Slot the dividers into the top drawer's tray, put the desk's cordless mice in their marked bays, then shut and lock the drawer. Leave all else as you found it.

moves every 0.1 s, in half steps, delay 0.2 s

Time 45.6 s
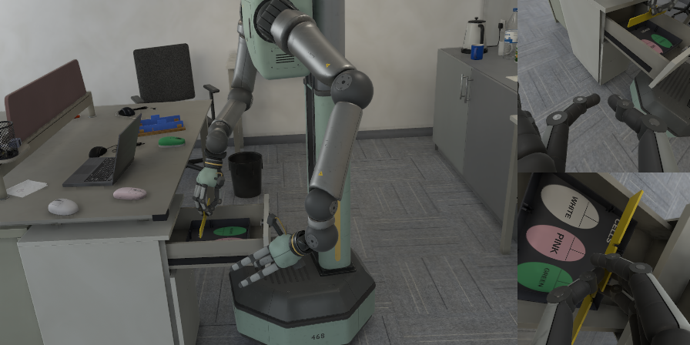C522 R447698655479593470417467455000t500493645i523493641m500510648r477496642e481631759 L492686554439557555567500574009t500515645i523398629m500488647r477399631e551579561

R501530503496500500500e489498503
R501530503496500500500
R501526503
R501522503497500501500
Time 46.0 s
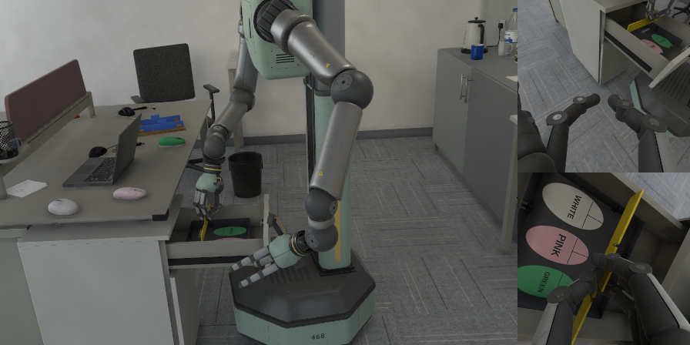C522 R447704655481593468416467456000t500493645i523493641m500510648r477496642e480630759 L492686554439557555567500574009t500515645i523398629m500488647r477399631e551579561

R499514502497500501500
R502508501
hold
hold
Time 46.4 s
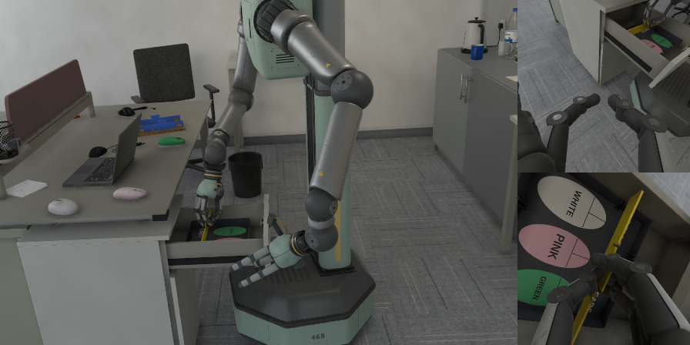C522 R447708655481592466416466456000t500493645i523493641m500510648r477496642e480630759 L492686554439557555567500574009t500515645i523398629m500488647r477399631e551579561

hold
Rt500517491m500475486
R500500500
R500502500
R500504500
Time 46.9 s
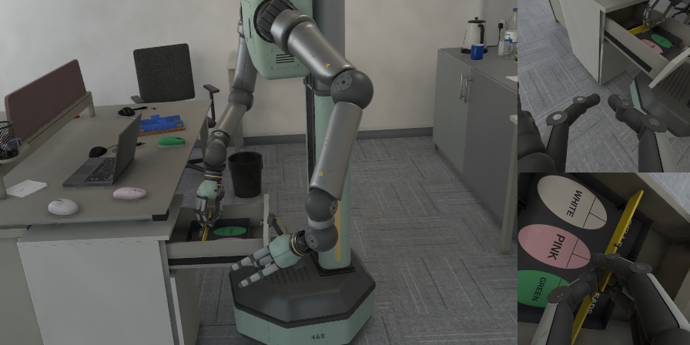C522 R447709655481592466416467456000t500493645i523493641m500510648r477496642e480630759 L492686554439557555567500574009t500515645i523398629m500488647r477399631e551579561

R502506501
R502508501498500499500
R501508503
R500506504
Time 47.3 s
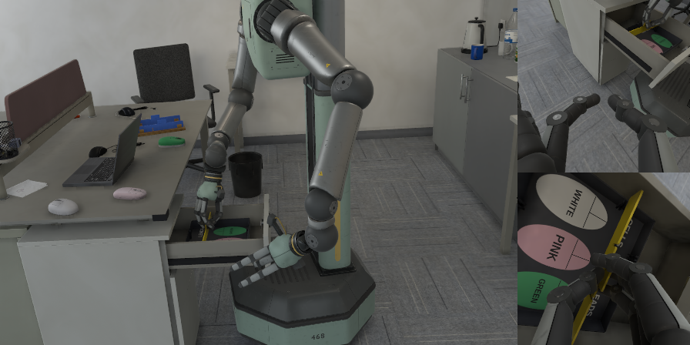C522 R447710655481592465416467457000t500493645i523493641m500510648r477496642e480630758 L492686554439557555567500574009t500515645i523398629m500488647r477399631e551579561

R501506503503500499500
R501506503
R500506500504500500500
R500508500504500500500
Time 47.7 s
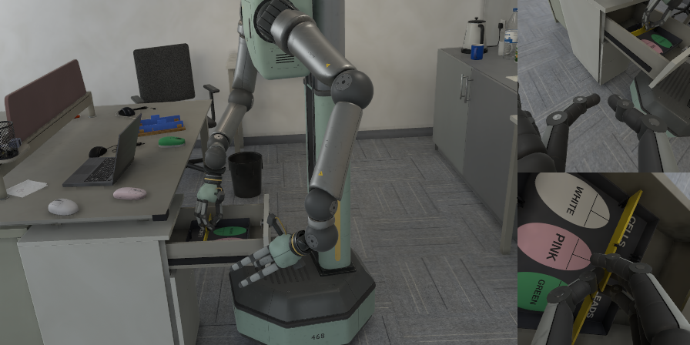C522 R447712655482592467416468456000t500493645i523493641m500509648r477496642e480631757 L492686554439557555567500574009t500515645i523398629m500488647r477399631e551579561

R503510499504500500500
R502510501
R500510500
R499510502t500516492m500475486
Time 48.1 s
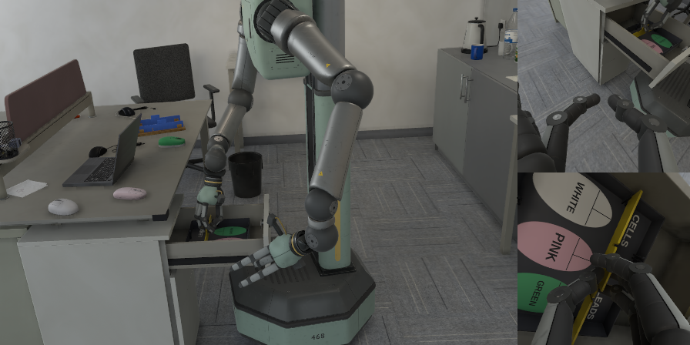C522 R447714655482593469416469455000t500493645i523493640m500509648r477496642e479631755 L492686554439557555567500574009t500515645i523398629m500488647r477399631e551579561

R502510501
R502512501
R502510501
R502510501
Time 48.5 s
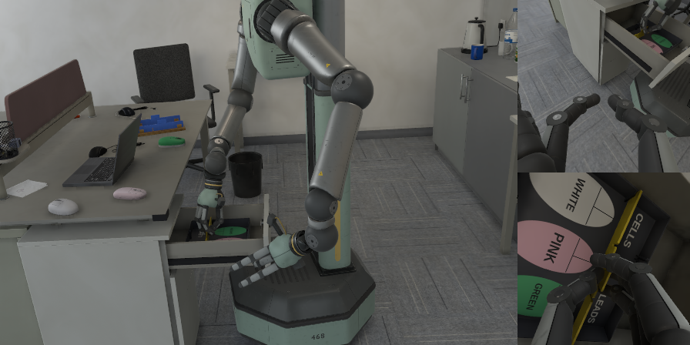C522 R447717655482593469416469455000t500493645i523493640m500509648r477496642e479631754 L492686554439557555567500574009t500515645i523398629m500488647r477399631e551579561

R502510501
R502508501
R502504501
hold
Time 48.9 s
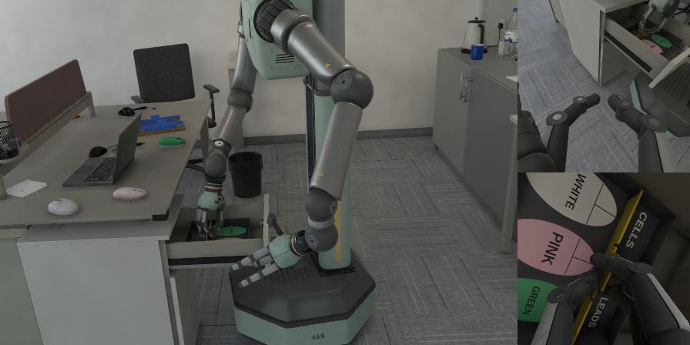C522 R447719655482593469416469455000t500493645i523492640m500509648r477496642e479631753 L492686554439557555567500574009t500515645i523398629m500488647r477399631e551579561

Ri500501501m500474486r500490494
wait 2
R502504501
R502506501503500499500
R503508499
R503510499
R502510501
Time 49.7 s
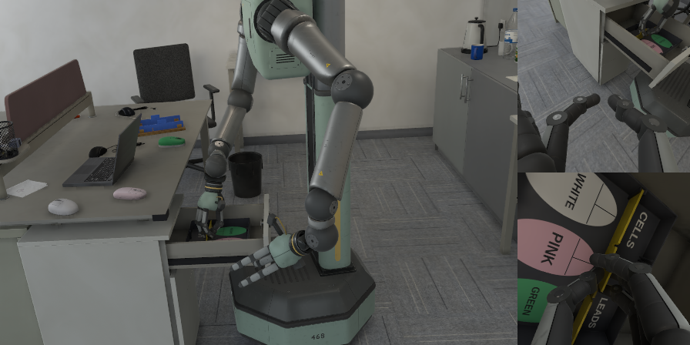C522 R447719654482594470416469455000t500493645i523492640m500509648r477496642e479631753 L492686554439557555567500574009t500515645i523398629m500488647r477399631e551579561

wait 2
R502504501t500508497i500501501m500486494r500495497
R500500500500500500500t500501500i500501500m500499500r500499500
R500500500t500499500m500501500r500501500
R500498500
Rt500499499i500502500m500500499r500501499
Rm500500499
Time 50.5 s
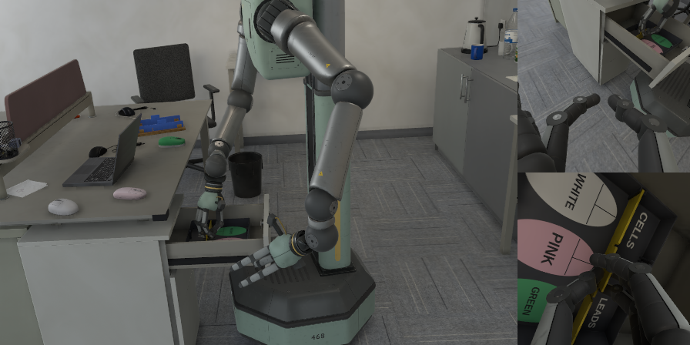C522 R447719654482594470416469455004t500491645i523493640m500512648r477498642e479631753 L492686554439557555567500574009t500515645i523398629m500488647r477399631e551579561

R500496500t500495500i500507501m500504499r500506500
R500494500t500490500i500518504m500507499r500514502
R502490501t500485500i500520505m500510499r500520504
R501482503t500490500m500507499
R499466502t500495500i500518504m500503500
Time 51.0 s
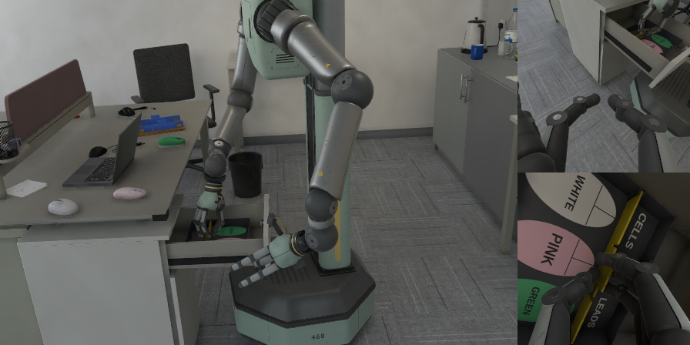C522 R447718654482594470416469455017t500483645i523506643m500518647r477510644e479631753 L492686554439557555567500574009t500515645i523398629m500488647r477399631e551579561

R501454503i500511502e497498514
R504446509i500506501m500499500
R507446520i500500501
R515454536i500499500
